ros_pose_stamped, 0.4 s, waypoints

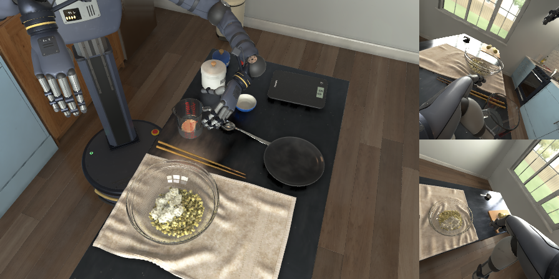R 594 -70 1304, 0 0 -100, 100 0 0, 96, tips 15 -12 123, 21 106 124, 4 106 125, -13 107 122, -28 104 102. L 512 275 1029, -32 -82 -47, -93 36 0, 96, tips 15 26 115, 21 -119 116, 3 -119 118, -13 -120 113, -28 -117 93. Camera 1220 -9 1833, -56 24 -79, 40 92 0
right_pose: {position: {x: 0.5943, y: -0.0702, z: 1.3043}, orientation: {x: -0.707, y: -0.707, z: 0.000, w: 0.000}}
right_gripper: {position: 0.0960}
right_thumb: {thumb_x: 0.0149, thumb_y: -0.0120, thumb_z: 0.1231}
right_index: {index_x: 0.0211, index_y: 0.1056, index_z: 0.1242}
right_middle: {middle_x: 0.0039, middle_y: 0.1063, middle_z: 0.1253}
right_ring: {ring_x: -0.0126, ring_y: 0.1067, ring_z: 0.1216}
right_little: {little_x: -0.0282, little_y: 0.1043, little_z: 0.1022}
left_pose: {position: {x: 0.5123, y: 0.2752, z: 1.0288}, orientation: {x: 0.485, y: -0.707, z: 0.291, w: 0.425}}
left_gripper: {position: 0.0960}
left_thumb: {thumb_x: 0.0151, thumb_y: 0.0258, thumb_z: 0.1152}
left_index: {index_x: 0.0207, index_y: -0.1187, index_z: 0.1159}
left_middle: {middle_x: 0.0035, middle_y: -0.1191, middle_z: 0.1178}
left_ring: {ring_x: -0.0127, ring_y: -0.1202, ring_z: 0.1133}
left_little: {little_x: -0.0281, little_y: -0.1167, little_z: 0.0926}

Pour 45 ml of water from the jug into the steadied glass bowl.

right_pose: {position: {x: 0.5972, y: -0.0677, z: 1.2940}, orientation: {x: -0.695, y: -0.719, z: -0.007, w: -0.006}}
right_gripper: {position: 0.0820}
right_thumb: {thumb_x: 0.0149, thumb_y: 0.0000, thumb_z: 0.1241}
right_index: {index_x: 0.0211, index_y: 0.0936, index_z: 0.1252}
right_middle: {middle_x: 0.0039, middle_y: 0.0943, middle_z: 0.1253}
right_ring: {ring_x: -0.0126, ring_y: 0.0947, ring_z: 0.1216}
right_little: {little_x: -0.0282, little_y: 0.0953, little_z: 0.1072}
left_pose: {position: {x: 0.5112, y: 0.2738, z: 1.0263}, orientation: {x: 0.485, y: -0.707, z: 0.290, w: 0.424}}
left_thumb: {thumb_x: 0.0151, thumb_y: 0.0208, thumb_z: 0.1182}
left_index: {index_x: 0.0207, index_y: -0.1147, index_z: 0.1189}
left_middle: {middle_x: 0.0045, middle_y: -0.1141, middle_z: 0.1208}
left_ring: {ring_x: -0.0127, ring_y: -0.1152, ring_z: 0.1173}
left_little: {little_x: -0.0281, little_y: -0.1127, little_z: 0.0966}
